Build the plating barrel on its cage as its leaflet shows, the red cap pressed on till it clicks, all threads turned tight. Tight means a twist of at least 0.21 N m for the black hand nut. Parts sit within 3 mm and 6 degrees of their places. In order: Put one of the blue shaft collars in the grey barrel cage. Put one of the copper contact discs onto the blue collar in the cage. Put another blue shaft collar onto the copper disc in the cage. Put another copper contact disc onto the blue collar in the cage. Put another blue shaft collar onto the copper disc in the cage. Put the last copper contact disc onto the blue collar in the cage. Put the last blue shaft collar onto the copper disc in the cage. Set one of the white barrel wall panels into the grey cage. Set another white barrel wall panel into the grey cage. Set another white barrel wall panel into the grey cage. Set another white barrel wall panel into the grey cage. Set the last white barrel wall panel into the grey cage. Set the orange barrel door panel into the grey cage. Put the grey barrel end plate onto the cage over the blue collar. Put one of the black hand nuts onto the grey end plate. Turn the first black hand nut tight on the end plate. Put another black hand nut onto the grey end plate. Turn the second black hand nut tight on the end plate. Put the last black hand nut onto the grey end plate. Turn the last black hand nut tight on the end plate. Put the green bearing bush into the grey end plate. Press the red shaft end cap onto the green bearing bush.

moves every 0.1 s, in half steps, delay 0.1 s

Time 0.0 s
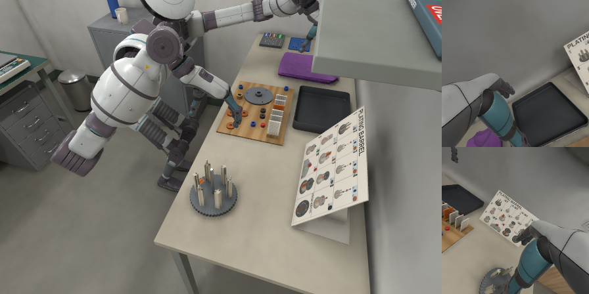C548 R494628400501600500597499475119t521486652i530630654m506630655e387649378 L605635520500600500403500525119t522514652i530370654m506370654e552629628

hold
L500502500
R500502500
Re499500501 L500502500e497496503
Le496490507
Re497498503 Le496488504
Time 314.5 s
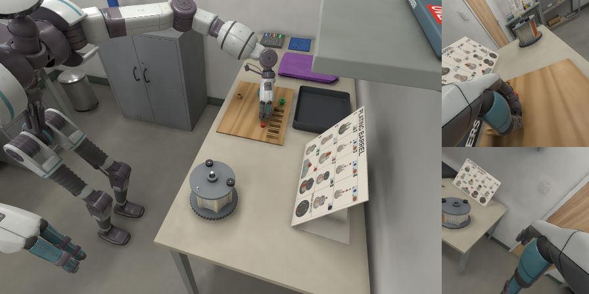C548 R413628297501600500597499475119t521486652i530630654m506630655e301647284 L549703495500600500493500600017t522461653i534424654m509424654e453609556

L500474500
L496450493500496500500
L482432467500480500500e480446534
L463430440500464500500e474430542
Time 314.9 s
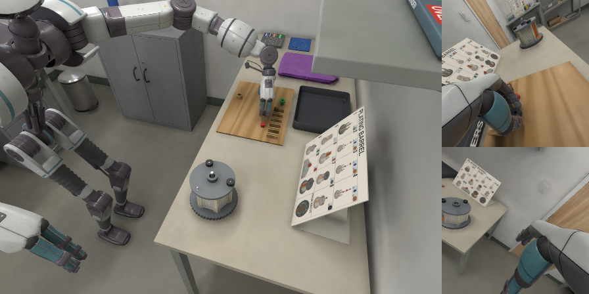C548 R413628297501600500597499475119t521486652i530630654m506630655e302647284 L548696493500600500490500600017t522461653i534424654m509424654e451603560

L454446422500456500500e473426535
L451466416499452499500e480426520
L455482421497454500500e492424500
L465488436499462501500
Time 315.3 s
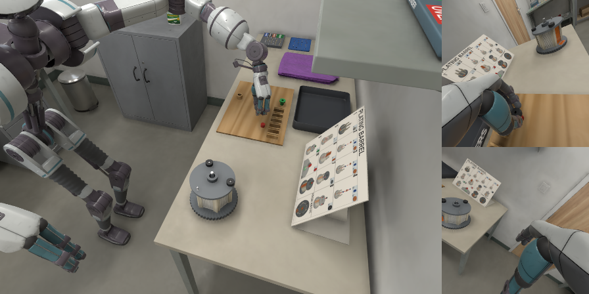C548 R413628297501600500597499475119t521486652i530630654m506630655e302647284 L539685477500600500458500591017t522461653i534424654m509424654e448587564

L471488448500470500500
L472488452499472499500
L472488455499472499500e507412445
L473488456500474500500e506432452
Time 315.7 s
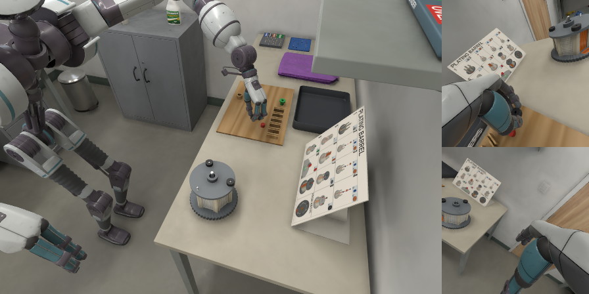C548 R413628297501600500597499475119t521486652i530630654m506630655e302647284 L532683466500600499437500578017t522461653i534424654m509424654e449569555

L475490460501476501500e504464470
L478492463500478503500e504480479
L479492462499478501500e504490484
L478492460500476500500e506508494
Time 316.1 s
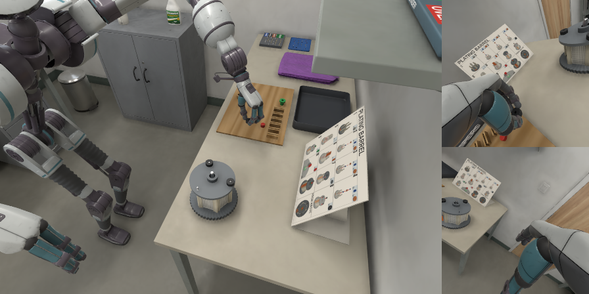C548 R413628297501600500597499475119t521486652i530630654m506630655e302647284 L527681457499600499425500566017t522461653i534424654m509424654e450564549

L476492459500474500500e506526509
L464486438500464500500e513550510
L451480414499450499500e527572490
L444476398500438497500e540552449
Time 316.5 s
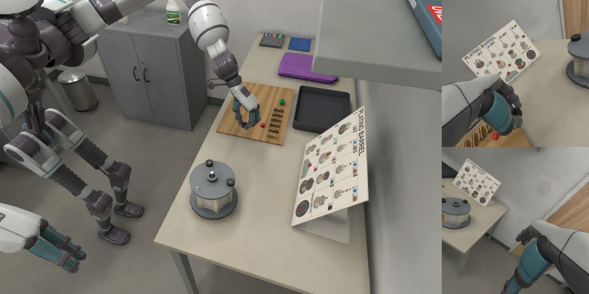C548 R413628297501600500597499475119t521486652i530630654m506630655e302647284 L520678445499600499411499546017t522461653i534424654m509424654e453573549

L441472389500434497500e547510400
L435472384501434499500e549488364
L434476385501434499500e543482342
L434478388500434500500e533482332
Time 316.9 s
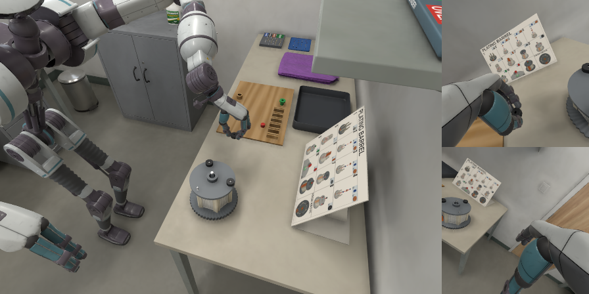C548 R413628297501600500597499475119t521486652i530630654m506630655e302646284 L508673422501600498400501498017t522461653i534424654m509424654e463574524

L434476388501434501500e522486326
L435474387503434500500e512498322
L433476387504434501500t501469488m499515493e501506325
L434476385501434501500e489510333
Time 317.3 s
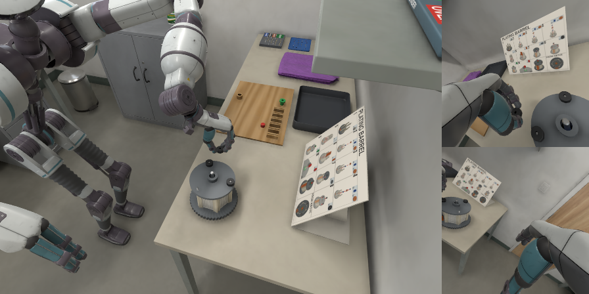C548 R413628297500600500597499475119t521486652i530630654m506630655e302646284 L494667398503600497413501451017t522461653i534424654m509424654e466573489

L433478387501434501500e479518337
L435486392503436500500e472530347
L440500399504442501500e468544360
L456524428503458503500e481570404
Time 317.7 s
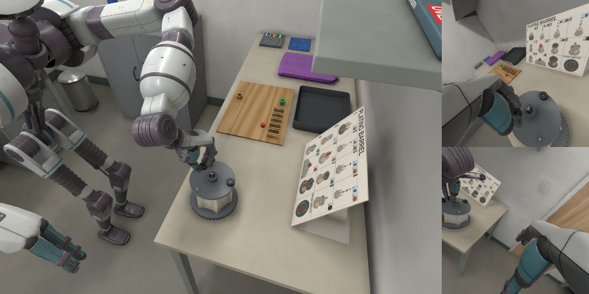C548 R413628297501600500597499475119t521486652i530630654m506630655e302646284 L481663375504600499446502416017t522461653i534424654m509423654e461579457

L478538460500478503500e496576456
L493534490499492501500e504558490
L499516501
hold
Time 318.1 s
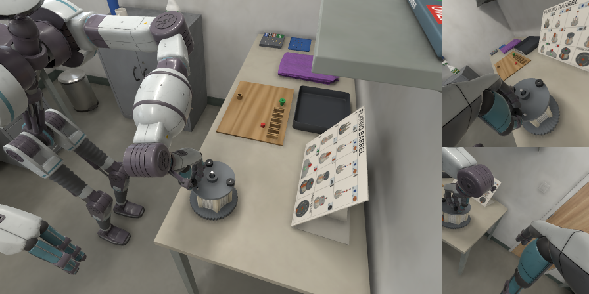C548 R413628297501600500597499475119t521486652i530630654m506630655e302647284 L477669368503600500459501409017t522461653i534424654m509423654e461591451

hold
hold
hold
hold
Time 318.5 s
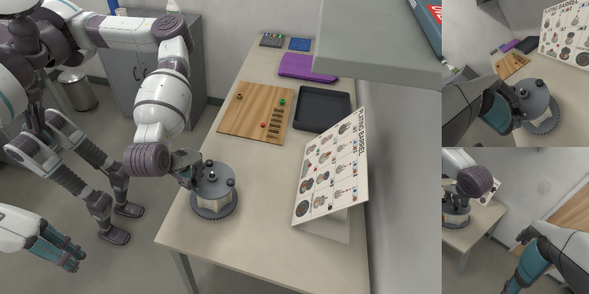C548 R413628297501600500597499475119t521486652i530630654m506630655e302647284 L476669367503600500459501409017t522461653i534424654m509423654e461591451

hold
L508502497501500501500
L516506493e500524494
L516510493e501530496
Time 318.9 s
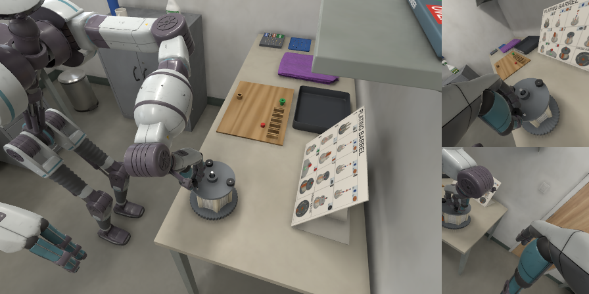C548 R413628297501600500597499475119t521486652i530630654m506630655e302647284 L478669367503600500459502409017t522461653i534424654m509423654e461593451

L511510494e501526499
L506506497
L500506500
L499506501
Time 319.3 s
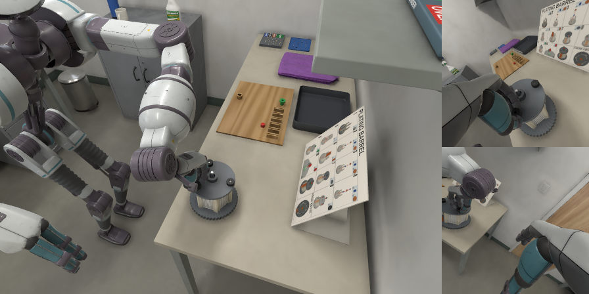C548 R413628297501600500597499475119t521486652i530630654m506630655e302647284 L480671366502600501459502409017t522461653i534424654m509423654e461596451

L500506500
L500508500
L500506500
L500504500
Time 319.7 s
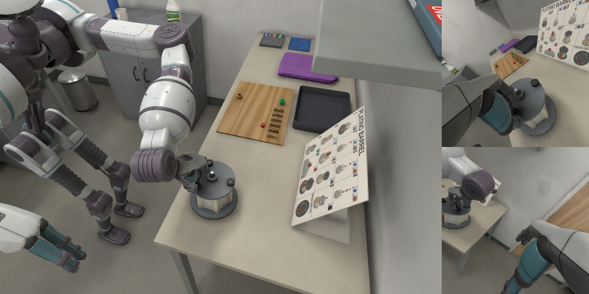C548 R413628297501600500597499475119t521486652i530630654m506630655e302647284 L479673366502600501459502409017t522461653i534424654m509423654e461597451

hold
hold
L500504500
L500506500
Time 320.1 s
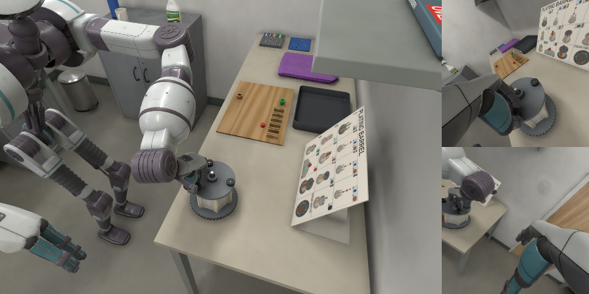C548 R413628297501600500597499475119t521486652i530630654m506630655e302647284 L479673366503600501459502409017t522461653i534424654m509423654e461597451

L500508500
L500506500
hold
hold
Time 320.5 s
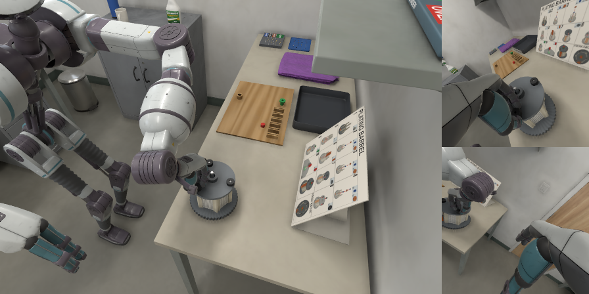C548 R413628297501600500597499475119t521486652i530630654m506630655e302647284 L479674366503600500459501409017t522461653i534424654m509423654e461598450

hold
L501504501500514503500e506512511
L501504501500530506500
L501504501499550504500t503469488e514500537
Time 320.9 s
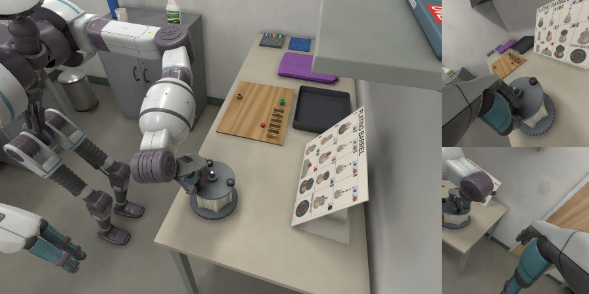C548 R413628297501600500597499475119t521486652i530630654m506630655e302647284 L479674366501600500450501414017t522461653i534424654m509423654e462599453

L501504501499570501500
L501504501500588500500
L501504501500602500500e522462585
L501504501499608501500
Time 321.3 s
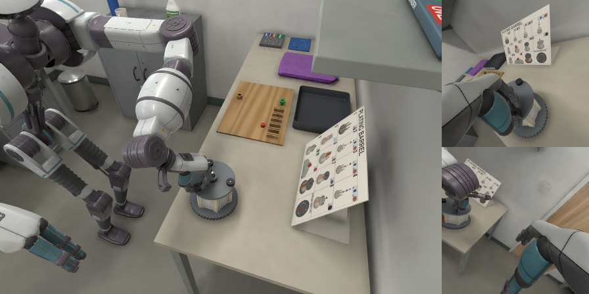C548 R413628297501600500597499475119t521486652i530630654m506630655e302647284 L479674367500600501409501459017t522461653i534425654m509423654e466593466

L501504501499610501500e519470608
L501504501499610501500
L500504503499610501500e512492615
L501504501497602503500
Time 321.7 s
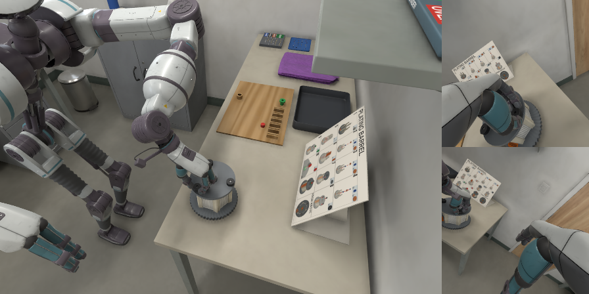C548 R413628297501600500597499475119t521486652i530630654m506630655e302647284 L479674367501600502408500538017t522461653i534424654m509423654e469589487

L501504501497596503500e502498582
L501504501497584503500
L501504501497570503500
L501504501497562503500
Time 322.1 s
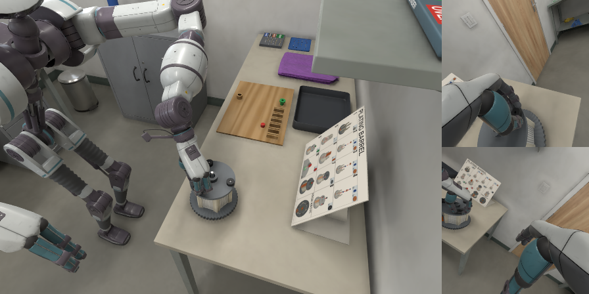C548 R413628297501600500597499475119t521486652i530630654m506630655e302647284 L480674367501600501448499585017t522461653i534424654m509424654e469588500

L501504501499560501500
L501504501499556501500e501512510
L503504500499554501500
L501502499499554501500e506572506
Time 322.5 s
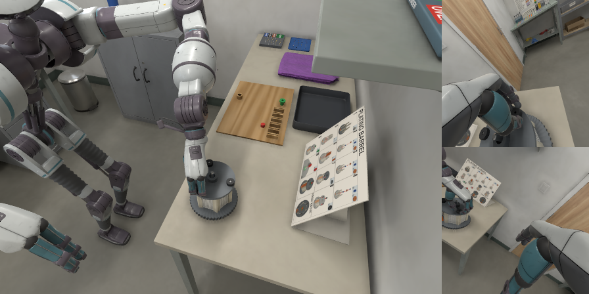C548 R413628297501600500597499475119t521486652i530630654m506630655e302647284 L480674367501600501487500599017t522461653i534425654m509424654e469591502

L501502499500556503500e504608504
L503504500500562503500e500626489
L501504499500568503500e493628467
L501504499501572501500e488618448
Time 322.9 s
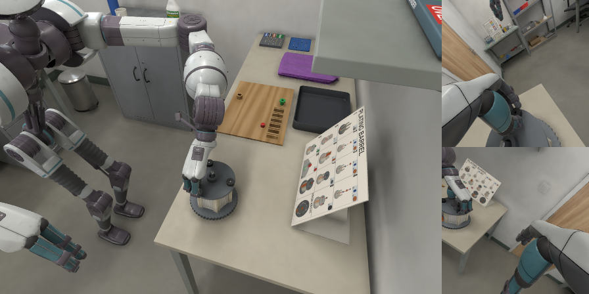C548 R413628297501600500597499475119t521486652i530630654m506630655e302647284 L480674367500600500533500595017t522461653i534424654m509424654e469615500

L501504499501574501500e486586429
L501504499501574501500t502475491i497513495m499512495
L501504499501560501500t500490497i499505498m499505498
L501504499503540500500t500501500i501500500m500499500
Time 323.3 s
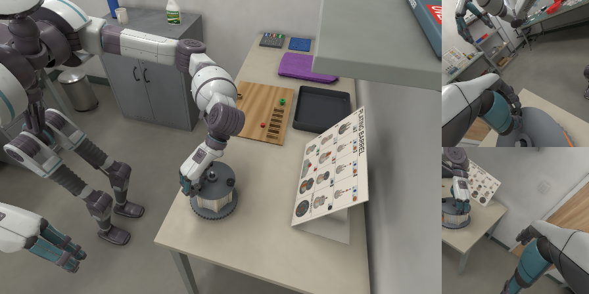C548 R413628297501600500597499475119t521486652i530630654m506630655e302647284 L480674367500600499575501567017t523461653i534424654m509424654e467627486

L500498500501512499500i501500500
L500492500501484499500i500499500
L501480501500456500500t499500500m500499500e507488547
L501470501500436500500t499502500i499498500m500498500e508474568
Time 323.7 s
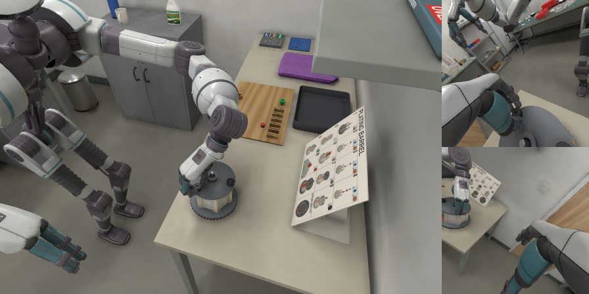C548 R413628297501600500597499475119t521486652i530630654m506630655e302647284 L480672366500600501568499573022t523464653i535422655m509422654e467625488

L500474503500426500500t500505500i499493500m500494500e508460576
L497484503497424500500t499505500i499494500e507458572
L499488501497424500500t499503500e504460561
L499492501497426500500
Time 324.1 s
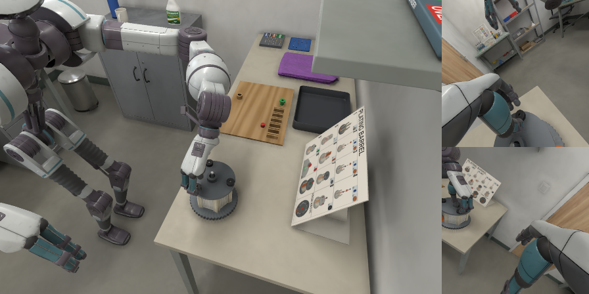C548 R413628297501600500597499475119t521486652i530630654m506630655e302647284 L480668367500600501519499598032t522468653i534416655m509416654e469616502

L497498500497430500500e498492533
L497502500499430499500e499508518
L497502500499428499500
L499498499499428499500
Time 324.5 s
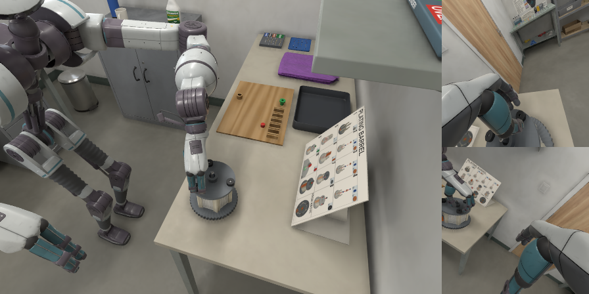C548 R413628297501600500597499475119t521486652i530630654m506630655e302647284 L480668367499600500467499594032t521468653i533416655m509416654e469615506

L499498499500426497500
L499500499501418499500
L499502499501410499500e502500439
L499500499501402499500
